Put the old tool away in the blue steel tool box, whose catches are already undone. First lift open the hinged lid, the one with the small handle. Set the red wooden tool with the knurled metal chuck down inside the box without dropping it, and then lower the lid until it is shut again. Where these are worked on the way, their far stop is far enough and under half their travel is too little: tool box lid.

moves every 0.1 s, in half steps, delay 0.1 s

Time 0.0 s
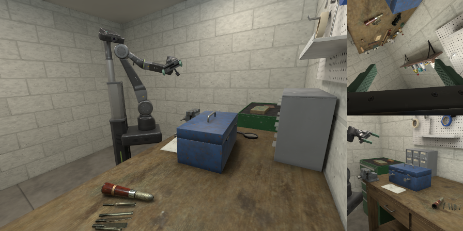C514 R496486499503531405591459490110e407450544

hold
R498506494505502494500
R497516484513506488500
R495524474520510482500
R494528473522512477500
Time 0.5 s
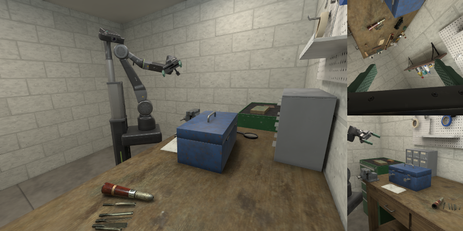C514 R496489495502539408586453482110e406450546

R494530473524514476500
R494530473524514476500
R495530474522514475500
R493530475522514475500
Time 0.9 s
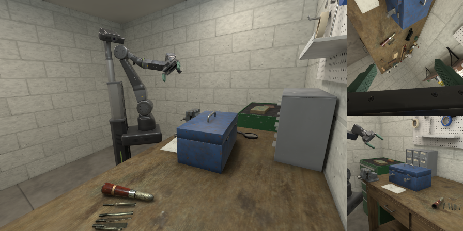C514 R494495490502552415575443467110e405450551

R495530476524514474500
R496530478524514474500
R496528478521514473500
R496528480519514473490
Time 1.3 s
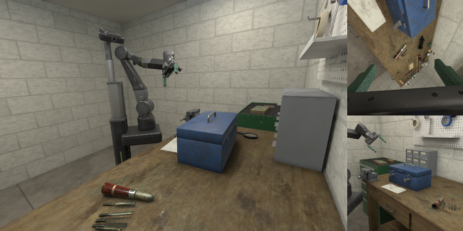C514 R493502484505566425559437448110e405450557

R497530482519512473500
R499530482519514473480
R501528481521516473500
R505530480521516473500
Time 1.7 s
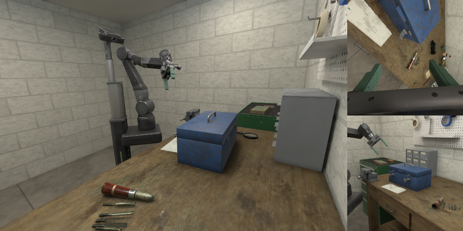C514 R492508480512575435539436433090e407450562

R507532481519516473500
R511534480520518475500
R515536479520518477500
R519538478520518477500
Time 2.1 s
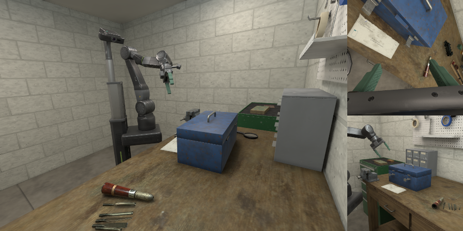C514 R494516475520581445516442420090e413449565

R522538477520520477500
R524540476521520479500
R526540476523520479500
R528540475523520479500
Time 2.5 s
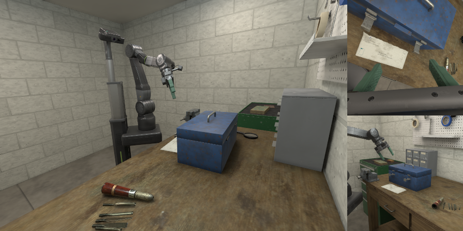C514 R499525470526586456495455411090e424446562

R529540477521522479500
R529540477521522479500
R531538476520522477500
R531538476520522477500
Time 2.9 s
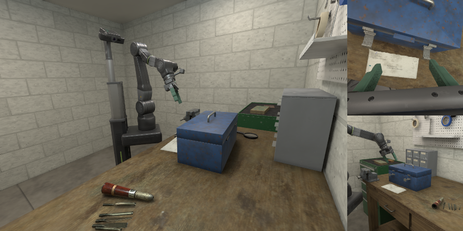C514 R505534464534587465474474407090e435445554

R531538476519522480500
R531538476519520480500
R527534479518518482500
R522526483513516486500
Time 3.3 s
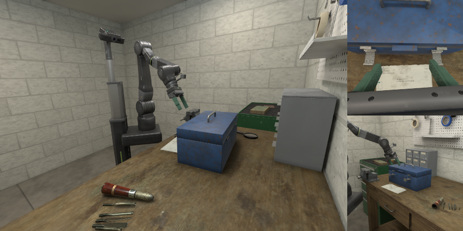C514 R512542459543586472456493411090e444445545

R512516492508510491500
hold
hold
hold
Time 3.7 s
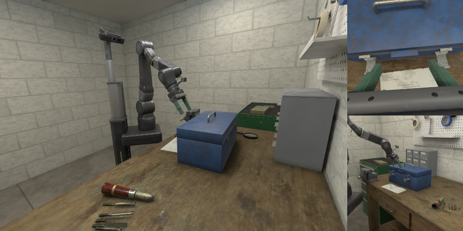C514 R514545457546585474450500413090e448445540

hold
hold
R499498504
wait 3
R513522496
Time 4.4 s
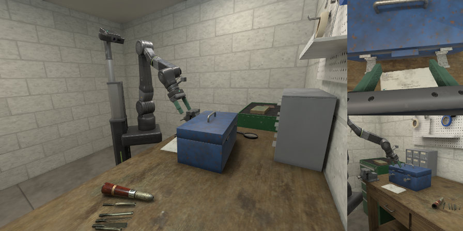C514 R514545457546585474450500413090e448445541

R524544489499500498496
R529554485
R526550488
R521538492
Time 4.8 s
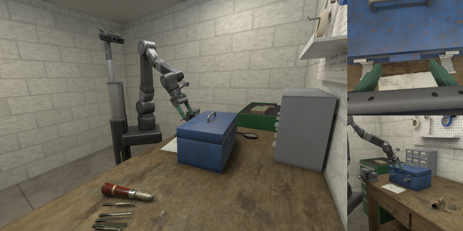C514 R518553455546585474450500413090e454447534

R513524494
R504510499
hold
R499498502
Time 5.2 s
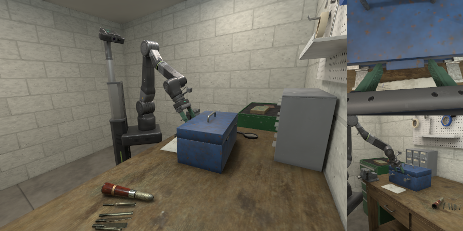C514 R522559453546585474450500413086e459448529

R501498502500500500473
hold
hold
hold
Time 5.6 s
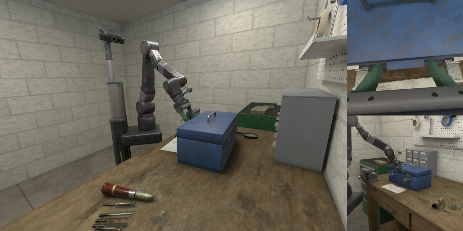C514 R522559453546585474450500413086e459448529

hold
hold
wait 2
R502478501
R508454498
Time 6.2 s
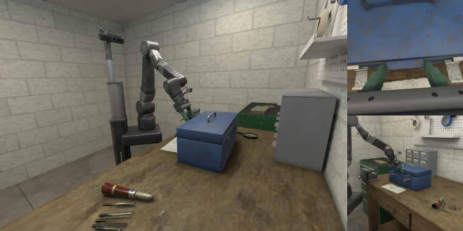C514 R522559453546585474450500413070e459448529

R517426493497498497500
R526408488
R536402481496500495500
R545406476496500495500
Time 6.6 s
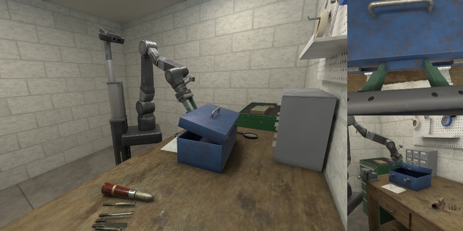C514 R526543450546585474450500413070e455447534

R554412472496500493500
R561418467
R568428463496500495500
R574436462496500495500
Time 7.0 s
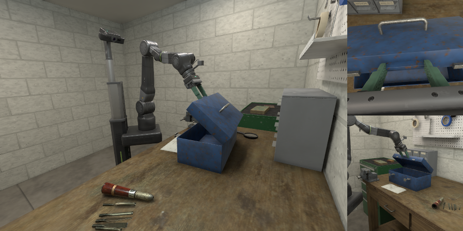C514 R538524443548583473450500413070e457448533

R577448458496500495500
R581456455
R585466454497500497500
R586476454496500495500
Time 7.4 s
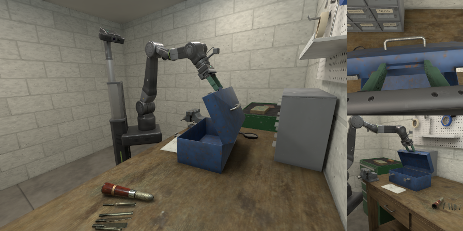C514 R556514433550582472450500413070e468452524

R585486454496500495500
R581494457496500495500
R568500463
R554504472
